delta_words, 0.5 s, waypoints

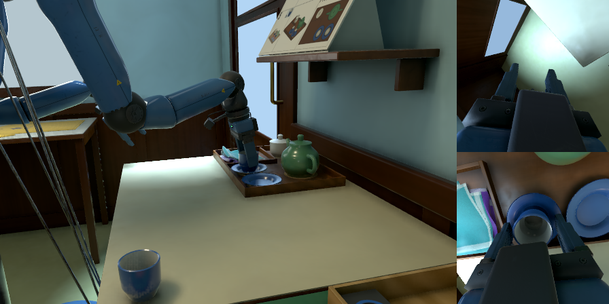R 50 279 1023, 20 98 5, 24 0 -97, 76. L -336 244 1240, 42 83 36, -63 55 -55, 50. Base. Camera 1088, -1 24 97, 100 3 0

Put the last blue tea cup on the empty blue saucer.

R left 13 up 44 near 15 cw 2 L right 0 tipaway 0 B500500500
